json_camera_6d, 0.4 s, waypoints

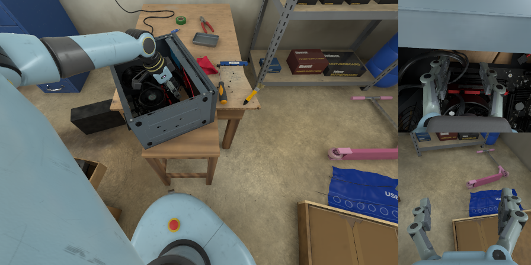R 505 132 347, 43 -37 82, 90 22 -37, 104. L -93 -164 663, 31 35 89, 45 77 -46, 50. Camera 979, 0 -51 -86
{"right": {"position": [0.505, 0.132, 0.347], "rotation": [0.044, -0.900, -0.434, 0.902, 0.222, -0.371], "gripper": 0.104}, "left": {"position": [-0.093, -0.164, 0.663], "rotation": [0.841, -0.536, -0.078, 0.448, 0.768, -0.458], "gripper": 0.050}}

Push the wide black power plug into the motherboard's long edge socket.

{"right": {"position": [0.504, 0.132, 0.347], "rotation": [0.043, -0.900, -0.434, 0.902, 0.222, -0.371], "gripper": 0.104}, "left": {"position": [-0.089, -0.166, 0.664], "rotation": [0.844, -0.532, -0.067, 0.447, 0.768, -0.458], "gripper": 0.045}}
